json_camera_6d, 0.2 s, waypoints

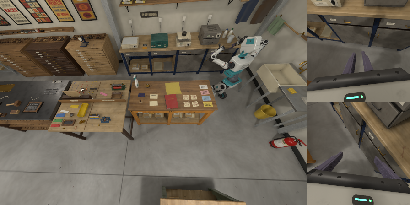R 1569 -1129 2182, -34 14 93, 66 -67 34, 128. L 1161 -965 2117, -11 -8 99, 96 -27 9, 25. Base. Camera 1601, -6 -50 -86
{"right": {"position": [1.569, -1.129, 2.182], "rotation": [-0.668, -0.732, -0.133, 0.663, -0.667, 0.341], "gripper": 0.128}, "left": {"position": [1.161, -0.965, 2.117], "rotation": [-0.260, -0.960, -0.108, 0.959, -0.269, 0.089], "gripper": 0.025}, "base": [0.000, 0.000, 0.000]}

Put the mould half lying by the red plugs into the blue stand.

{"right": {"position": [1.567, -1.129, 2.183], "rotation": [-0.669, -0.732, -0.132, 0.663, -0.667, 0.340], "gripper": 0.128}, "left": {"position": [1.160, -0.965, 2.118], "rotation": [-0.257, -0.960, -0.108, 0.960, -0.267, 0.084], "gripper": 0.025}, "base": [0.070, 0.004, 0.121]}
